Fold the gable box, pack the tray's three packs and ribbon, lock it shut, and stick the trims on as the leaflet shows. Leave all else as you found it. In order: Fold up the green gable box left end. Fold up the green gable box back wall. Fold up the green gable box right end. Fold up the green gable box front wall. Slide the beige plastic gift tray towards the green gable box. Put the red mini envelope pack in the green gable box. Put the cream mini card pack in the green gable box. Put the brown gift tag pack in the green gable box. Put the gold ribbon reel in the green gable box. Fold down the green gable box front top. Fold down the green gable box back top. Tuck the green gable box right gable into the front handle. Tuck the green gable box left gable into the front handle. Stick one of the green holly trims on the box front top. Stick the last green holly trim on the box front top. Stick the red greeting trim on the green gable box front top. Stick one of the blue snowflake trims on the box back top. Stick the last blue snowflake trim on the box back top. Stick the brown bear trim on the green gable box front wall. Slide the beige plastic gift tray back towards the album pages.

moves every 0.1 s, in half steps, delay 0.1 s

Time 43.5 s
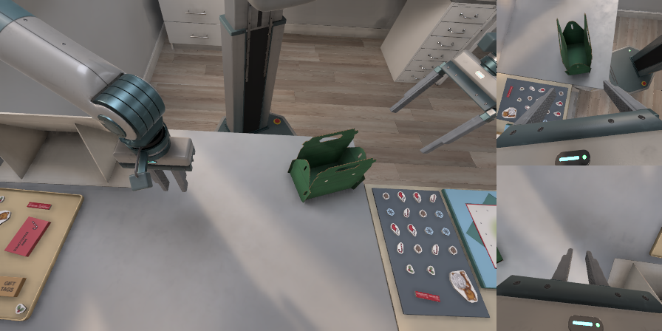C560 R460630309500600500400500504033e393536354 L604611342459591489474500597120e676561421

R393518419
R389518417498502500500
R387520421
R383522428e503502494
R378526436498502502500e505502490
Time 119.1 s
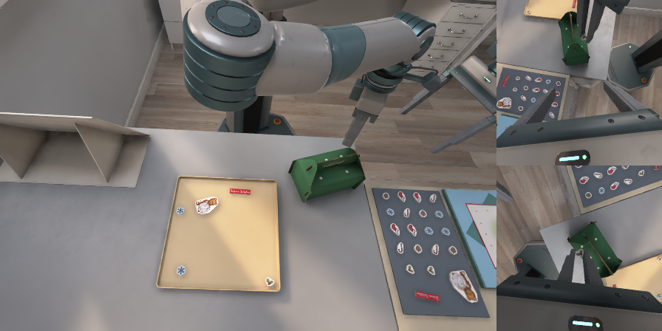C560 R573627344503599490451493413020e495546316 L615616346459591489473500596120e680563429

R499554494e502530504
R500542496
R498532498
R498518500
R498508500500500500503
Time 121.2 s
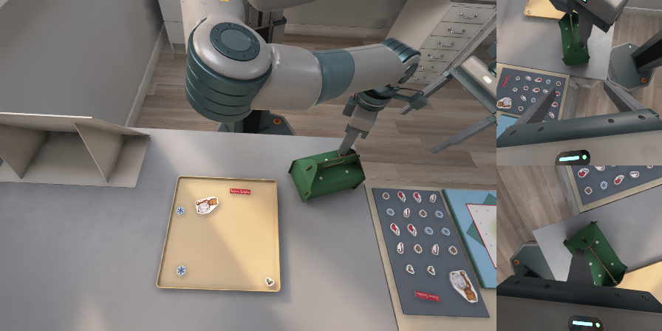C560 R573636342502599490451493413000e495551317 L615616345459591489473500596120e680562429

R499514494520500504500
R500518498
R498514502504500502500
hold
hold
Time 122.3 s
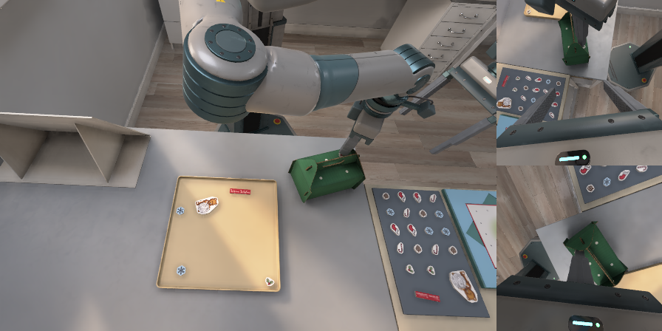C560 R573633341500600500451500413000e493550316 L615616345459591489473500596120e680562429

R452424436500512500514
R429454400500516500506
R416478381500520500494
R409494373500520500500
R409498371500522500505
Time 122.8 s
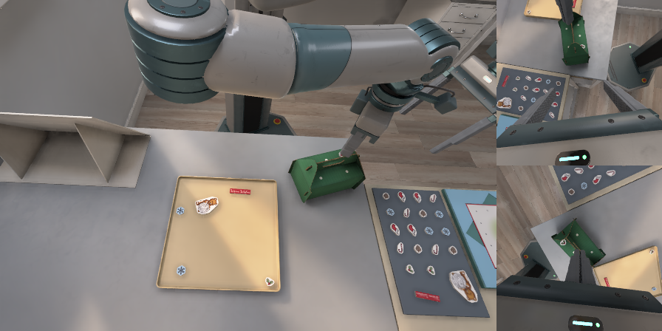C560 R564619327500600500444500417004e481540315 L615616345459591489473500596120e680562429

R409502373500522500500
R409506373500522500504
R411520375498522500500e436510507
R413538377498522500503e454512506
R418560385498524500500e464528507
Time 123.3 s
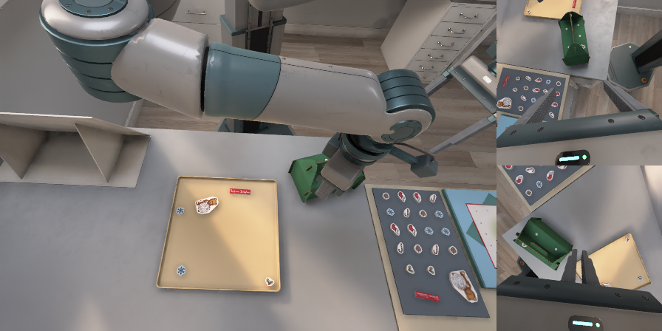C560 R546620301501600501432501427011e462541315 L615616345459591489473500596120e680562429

R422578390498524500503e476540506
R427592398498522500500
R430600404498522500503
R434600407498522500500
R438598411498520500503
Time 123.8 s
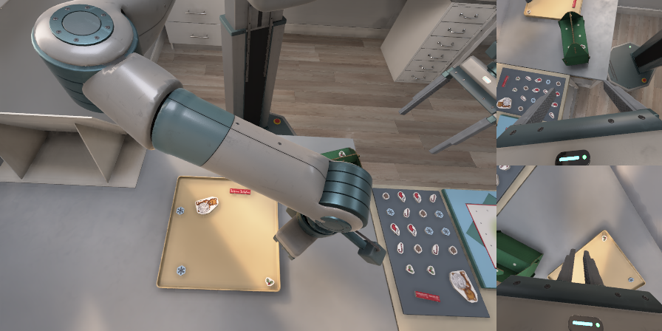C560 R530636278500600501421501439020e456549317 L615616345459591489473500596120e680562429

R447584424498518500500
R459566441496514500500
R475540466
hold
hold
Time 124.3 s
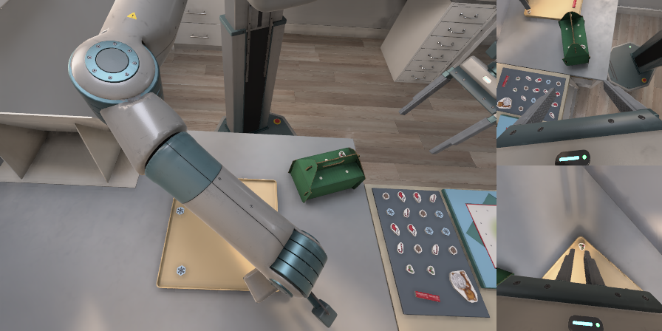C560 R519652263500600501414501449023e459558318 L615616345459591489473500596120e680562429

hold
R500498502
hold
hold
R498512502500492500500
R496526504500484500500
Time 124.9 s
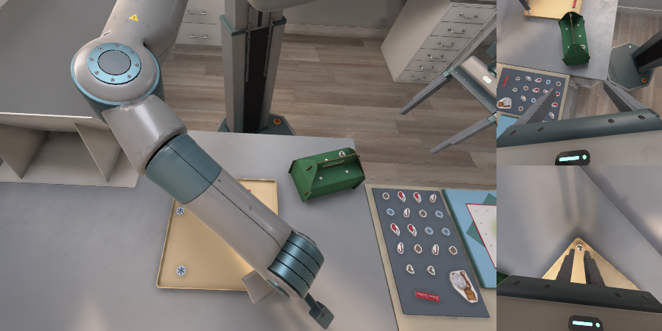C560 R519653262500600500414500449023e459558318 L615616345459591489473500596120e680562429

R496536504
R498536502
hold
R498512502
hold
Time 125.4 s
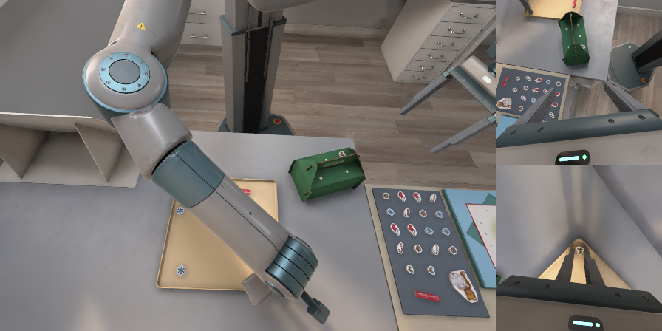C560 R518659262500600500418500443023e460562318 L615616345459591489473500596120e680562429

hold
hold
hold
R500498502500500500491
hold
hold
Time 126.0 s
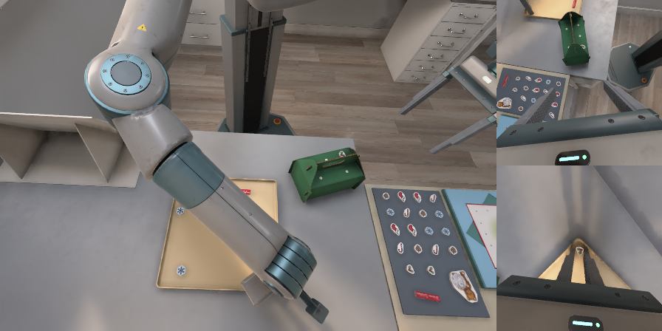C560 R518660262500600500418500443017e460562318 L615616345459591489473500596120e680562429

hold
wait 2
R498480504
R497464508
R486460523
R475474538
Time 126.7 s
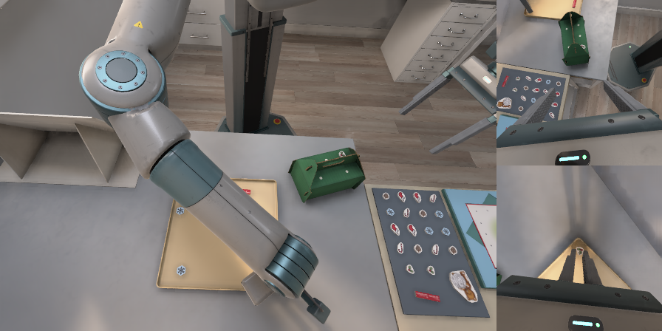C560 R518657263500600500418500443017e459561318 L615616345459591489473500596120e680562429

R475496538
R482512528
R491524515
R497528506
R498520504
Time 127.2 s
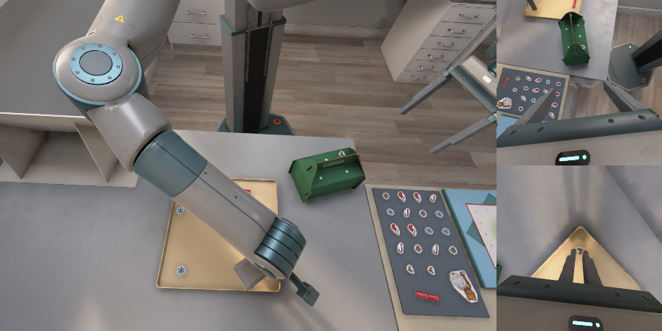C560 R514657268500600500418500443017e452560319 L615616345459591489473500596120e680562429

R500510502500500500507
R500500502
hold
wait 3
R500478502
R500460500500502500500
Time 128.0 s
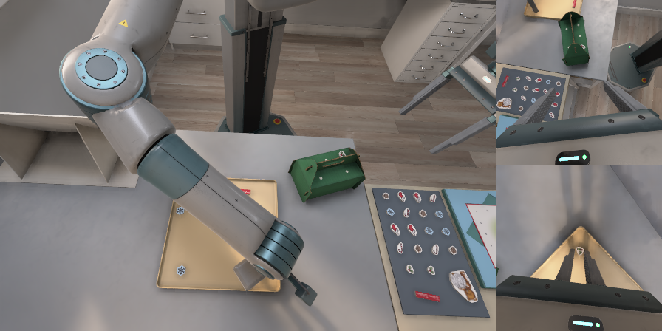C560 R514660268500600500418500443024e453561320 L615616345459591489473500596120e680562429

R503454494500522500500
R507466489500544500506e517482492
R511482485500556500500
R511490485500554500504
R507496489500536500500
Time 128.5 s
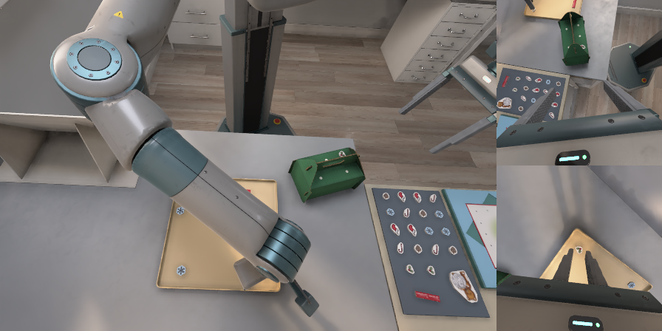C560 R515653266500600500409500459030e453558319 L615616345459591489473500596120e680562429

hold
hold
hold
hold
R498512504500502500500
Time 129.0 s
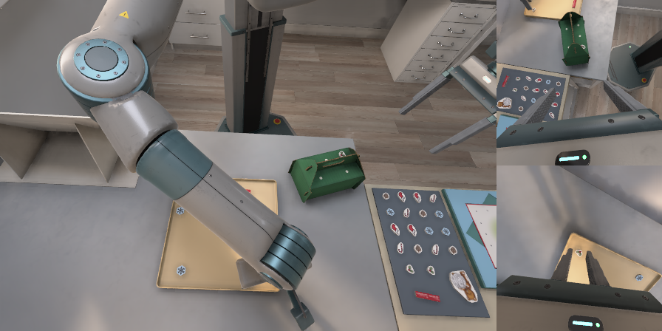C560 R516653265500600500403500474034e455558318 L615616345459591489473500596120e680562429

R498526504
R498536504
R500534504
R500522502
hold
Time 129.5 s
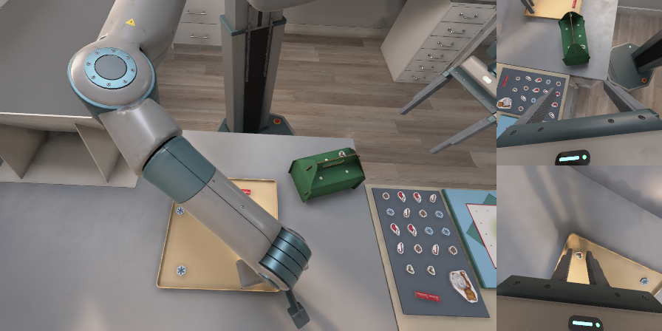C560 R516659265500600500403500475034e456560319 L615616345459591489473500596120e680562429

hold
hold
R498498502500500500484
hold
hold
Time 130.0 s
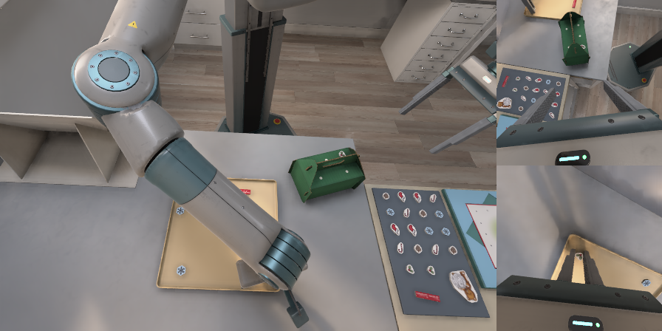C560 R516660265500600500403500475020e457561319 L615616345459591489473500596120e680562429

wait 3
R503476506
R505450512500496500500
R513426531498472500500
R523414552498442500500
R532410574498418500500
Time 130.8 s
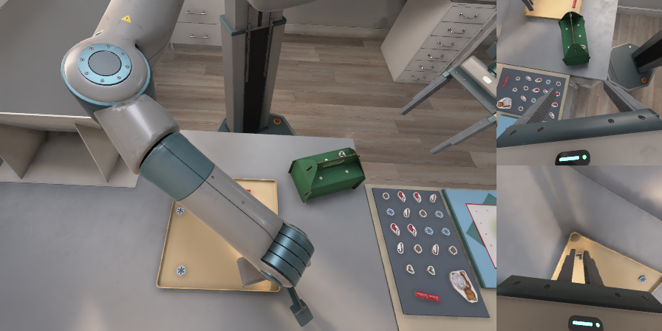C560 R517654266500600500404500472020e455558319 L615616345459591489473500596120e680562429

R537408583498408500500
R540408589500404500500
R540408591500402502500
R542412591500402502500
R542418593498402502500e506456496
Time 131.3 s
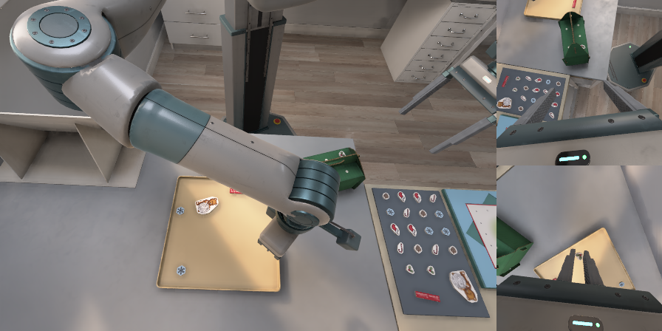C560 R524636282501600498439499421020e448548319 L615616345459591489473500596120e680562429

R542428597500402502500e512460495
R545440603500402502500e521464492 Le497498494
R547458606500402504500e531476491
R550474610498402502500e539486491
R552488614498404504500e549490488
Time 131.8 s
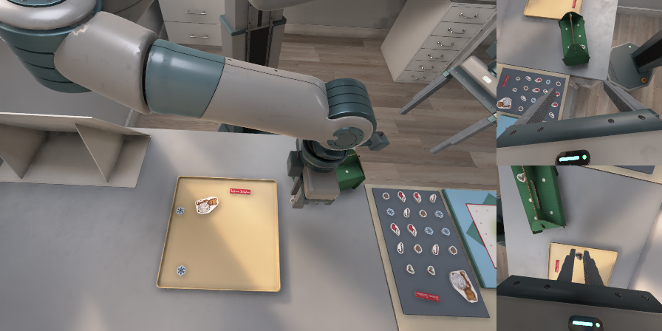C560 R534622302501600497505497400020e450540318 L615616345459591489473500596120e680562429

R552498618498404504500
R553506622498404504500
R552508618498406504500
R547508604498416502500
R538506587500432502500
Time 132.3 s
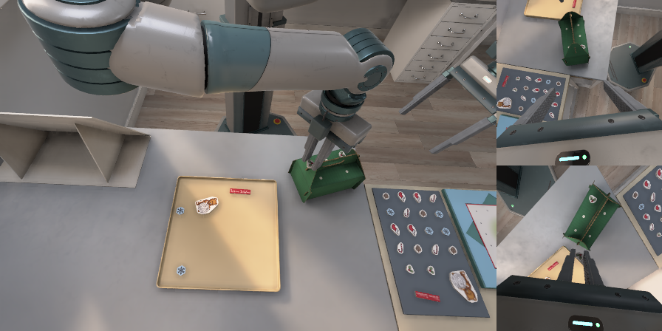C560 R546621328501600495572496431020e465539315 L615616345459591489473500596120e680562429

R523504556500456502500
hold
hold
hold
hold
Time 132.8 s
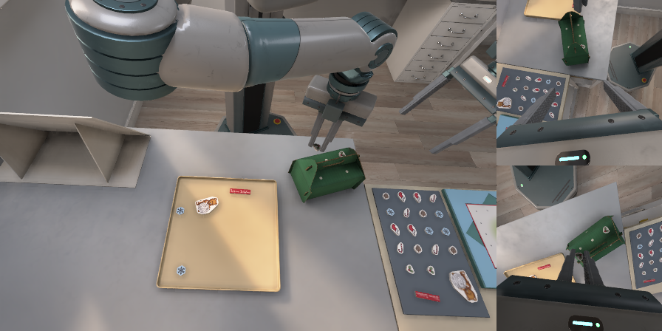C560 R550622337501600495587497451020e470540315 L615616345459591489473500596120e680562429

hold
hold
R498498500
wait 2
R498516500
R500534502
R500554502
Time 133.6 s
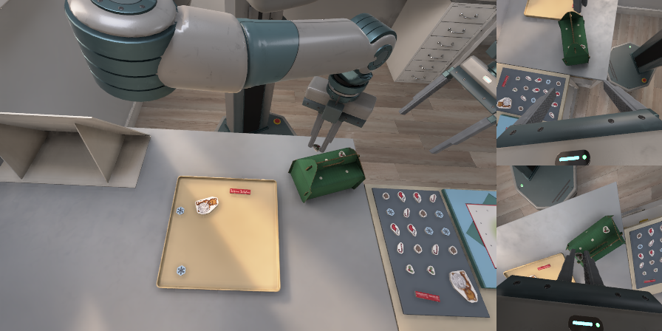C560 R550623337501600495587497451020e470540315 L615616345459591489473500596120e680562429

R500560500e506536501
R500560498e504534502
R500554498500500498500
R500544500
R500530500
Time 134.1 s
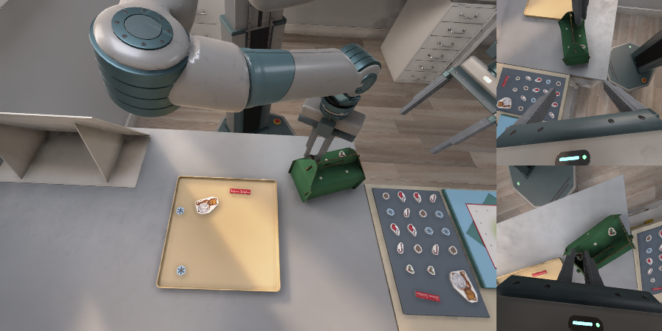C560 R550635336501600495587497451020e471547315 L615616345459591489473500596120e680562429

R498518500
R498508500500500500503
hold
hold
R500498500
R502498500
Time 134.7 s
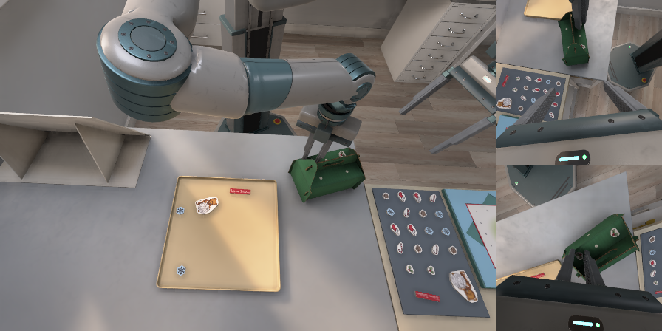C560 R550639336501600495587497451023e471550315 L615616345459591489473500596120e680562429

R502492500
R502484502
R500480502
R498484502
hold
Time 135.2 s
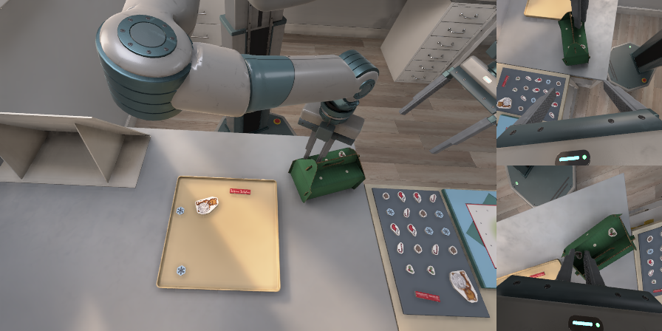C560 R551636336501600495587497451023e471548315 L615616345459591489473500596120e680562429

hold
hold
R500498502500500500477
hold
hold
hold
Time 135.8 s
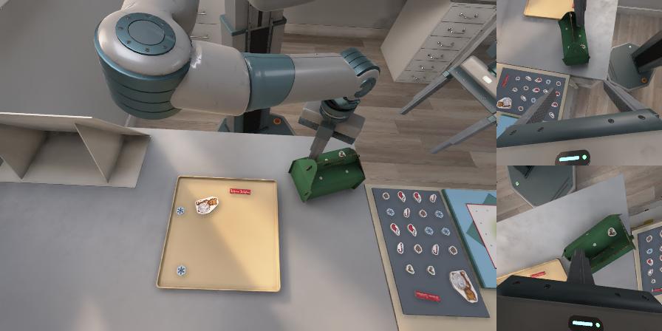C560 R551636336501600495587497451000e471548315 L615616345459591489473500596120e680562429

R498500498502500500500
R499506494508500501500
R499512494510500501500
R500518496508500501500
R498516498
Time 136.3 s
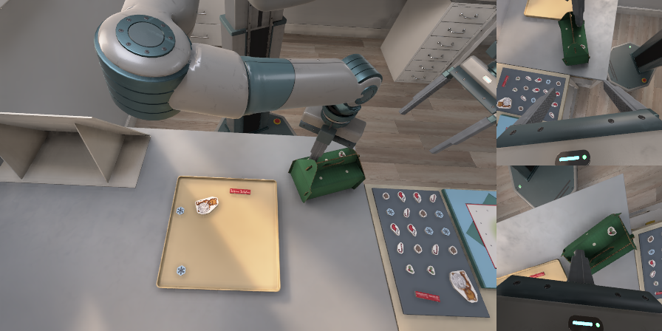C560 R551637335501600499587499451000e471549315 L615616345459591489473500596120e680562429

hold
hold
hold
hold
R498482502
R498454502
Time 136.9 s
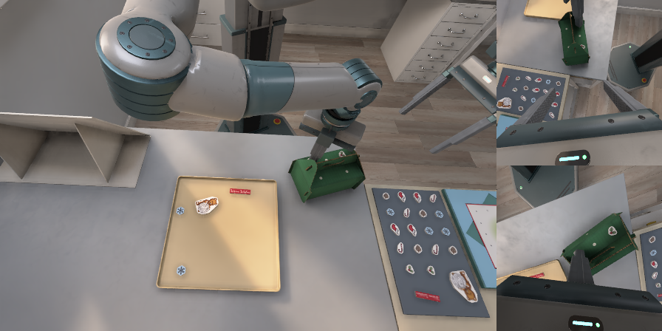C560 R551638335500600500587500451000e471550315 L615616346459591489473500596120e680562429

R500418502
R492396501500502500500e490436497
R461404491500518502500e458438500
R422426479500536502514e416452505
R383460468500554502507e377478517
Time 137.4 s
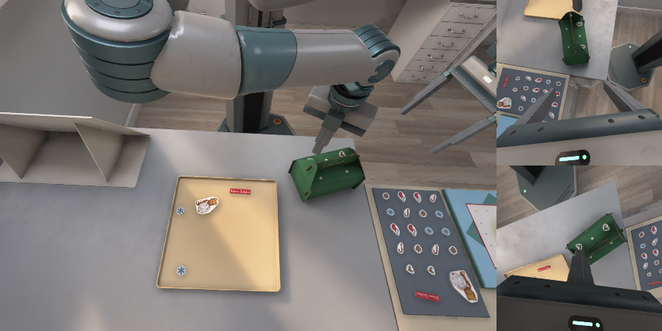C560 R547621333500600500583500444009e465539315 L615616346459591489473500596120e680562429

R360490462500566500500e354494529
R354524460500574500497
R360554462500578500511
R379584468500578502500
R395608473500576502505
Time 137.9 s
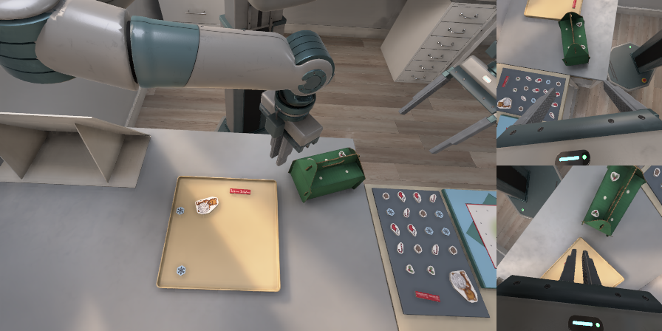C560 R521624326501600500550500413015e440540321 L615616345459591489473500596120e680562429

R412622477500572500500
R422624481500568500505e447558533
R435608486498558500500e462544525
R451584488498546500500
R469550493498528500500
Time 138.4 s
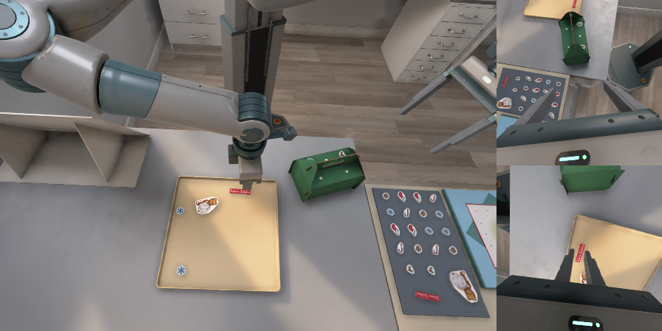C560 R504648321500600501503501400025e425551329 L615616345459591489473500596120e680562429

R486524497
hold
R498500502500500500503
hold
hold
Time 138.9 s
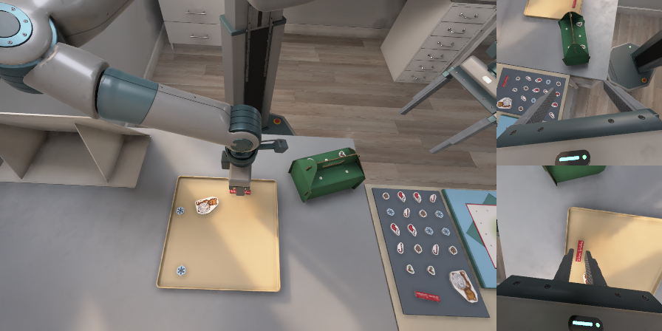C560 R501653321500600500494500400028e423554330 L615616345459591489473500596120e680562429

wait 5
R502498504
hold
hold
hold
R500512500
R498526500
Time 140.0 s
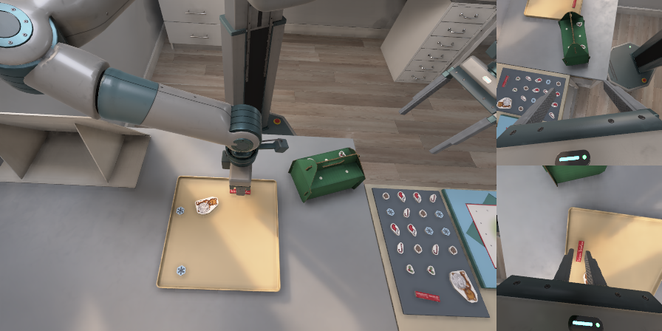C560 R501653321500600500494500400028e423554330 L615616345459591489473500596120e680562429

R498536500
R498536500
R500524502
hold
hold
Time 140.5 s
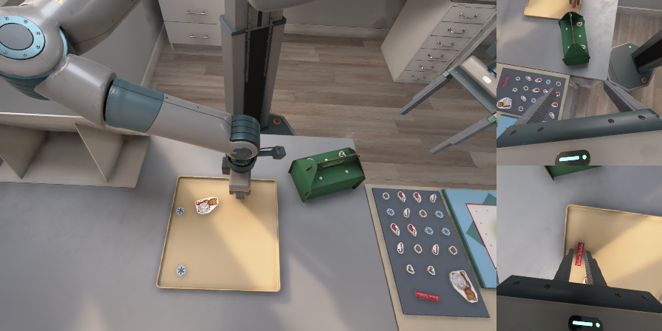C560 R501660320500600501494501400028e424557330 L615616345459591489473500596120e680562429

hold
R500498502500500500483
hold
hold
hold
hold
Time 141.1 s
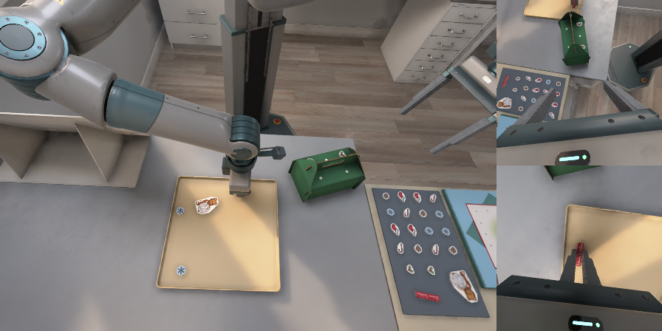C560 R501660320500600501494501400014e424557330 L615616345459591489473500596120e680562429

hold
R500474502
R504452504498496500500
R510430505498472500500
R519426508498444500500
R525424508498422500500e517456485
R529424512498410500500
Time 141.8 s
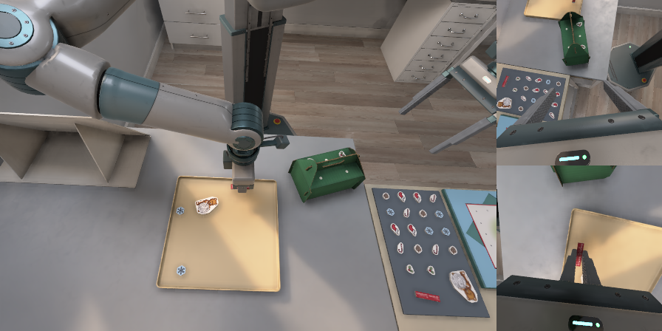C560 R503651321500600499507499400014e423553330 L615616345459591489473500596120e680562429

R531422511498406500500
R533424513498404502500
R533424513496404502500
R535428515496404502500e533456481
R537434515496404502500
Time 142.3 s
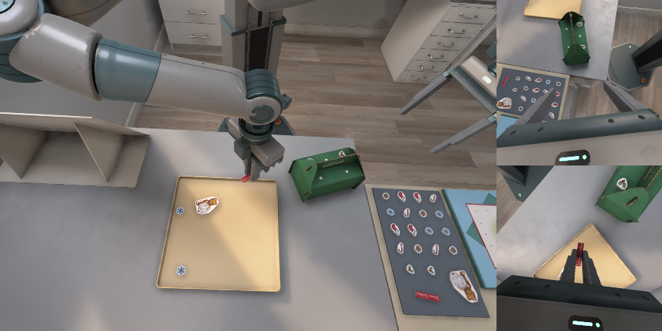C560 R510634323501600497572498431014e428543326 L615616345459591489473500596120e680562429

R544440516496404502500
R548450518496404504500
R552456520496404504500
R556466521496404504500e564476476
R560472521496404504500e566476474
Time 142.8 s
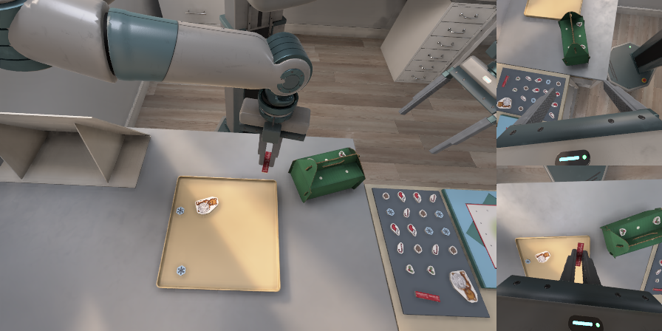C560 R518624326501600495599498486014e435537323 L615616345459591489473500596120e680562429

R564480525496404504500e572480476
R568486526496404504500e582486477
R573498528496404504500e584488477
R577502528496404504500
R577502528496404504500
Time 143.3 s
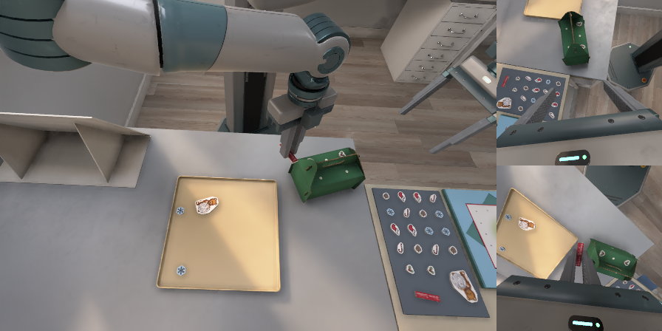C560 R532620330501600494585502552014e450533318 L615616345459591489473500596120e680562429

R577506530494404504500
R577504528494404504500
R579504527495404506500
R579504527495404506500
R577504528495406506500e594490500
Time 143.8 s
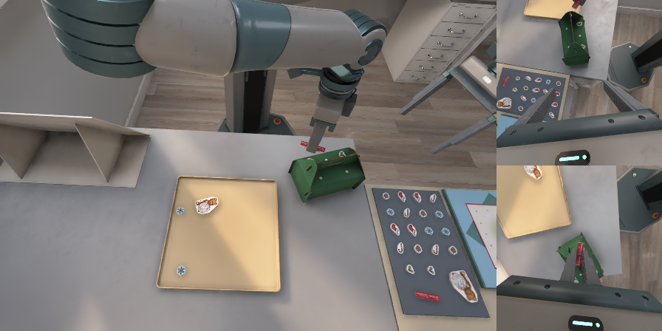C560 R548621336502600492532507594014e469532315 L615616345459591489473500596120e680561429

R567504526495416506500
R556502521496430504500
R533500515496456502500
R517500507498478500500
R502500504
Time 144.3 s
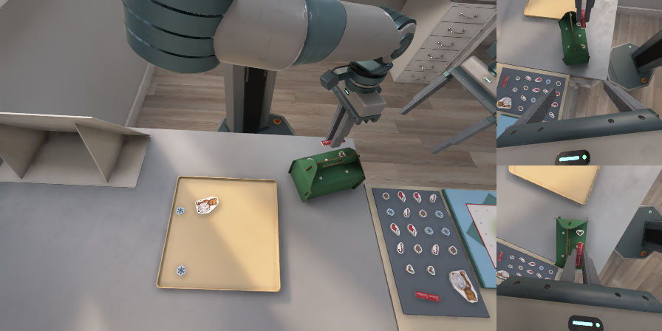C560 R561622340502599490476510597014e485530315 L615616345459591489473500596120e680562429

R498500502500498500500
hold
hold
R498516500500502500500
R496534498500504500500
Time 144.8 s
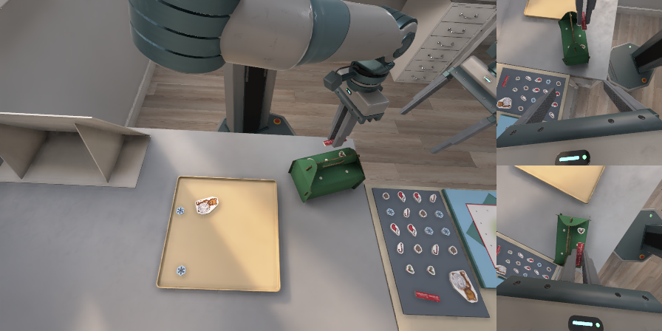C560 R562622340503599490473511596014e486530315 L615616345459591489473500596120e680562429

R496552496
R498558496
R500558496
R500554496
R500544496
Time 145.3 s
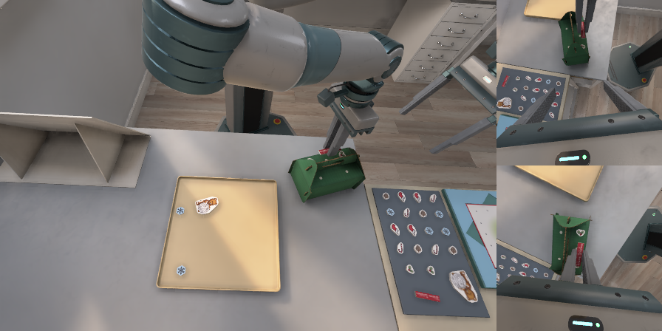C560 R562633339502599490475510596014e487537315 L615616345459591489473500596120e680562429

R500532498
hold
R498508502500500500514
hold
R498500500
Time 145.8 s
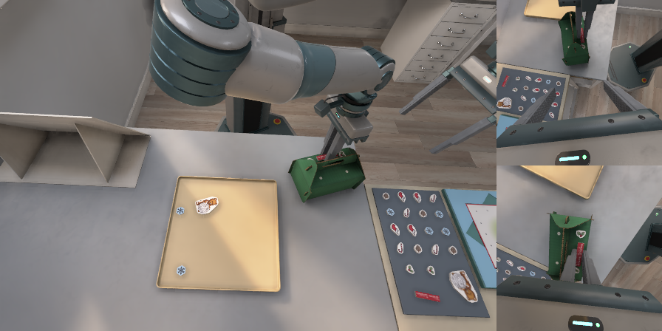C560 R562639339502599490475510596027e487542315 L615616345459591489473500596120e680562429

R500498496500500500488
R501498490
R499490492
R498484496
R498480500
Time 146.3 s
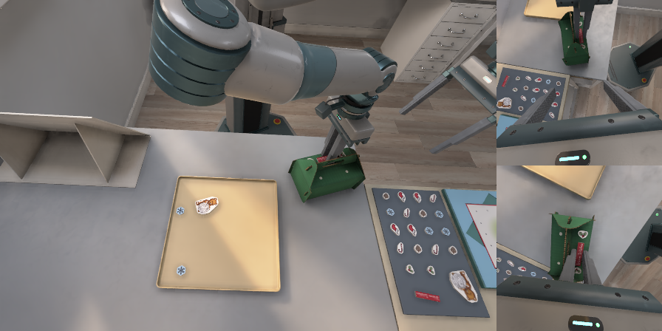C560 R562638338502599490475510596016e487541315 L615616345459591489473500596120e680562429

R498484502
hold
hold
hold
R498498502500500500484
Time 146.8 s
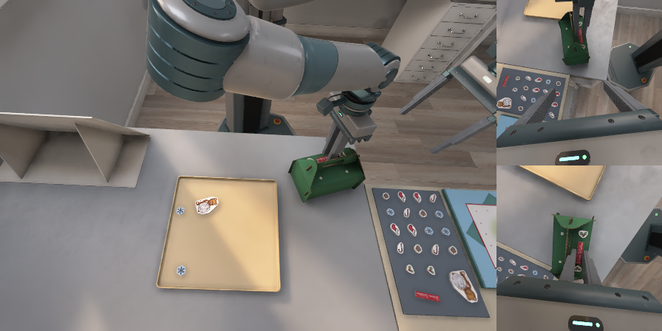C560 R562636338502599490475510596016e487540315 L615616345459591489473500596120e680562429

hold
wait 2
R498500502502504500500
R498502500508512501500
R498504500514520501500
R498506498516524503500
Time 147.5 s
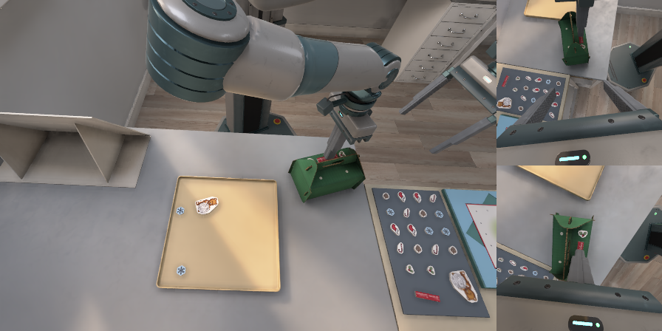C560 R562636338502600491477509597000e487540315 L615616345459591489473500596120e680562429

R496510500514520503500
R496514500
R498514500
hold
hold
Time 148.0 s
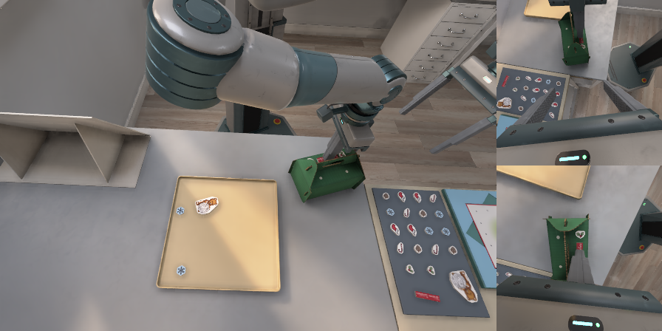C560 R562638337500600500488500599000e486543315 L615616345459591489473500596120e680562429

hold
hold
R498480500
R498450500
R498412500e492442499 Le497502494
R492390497500502500500e484428499
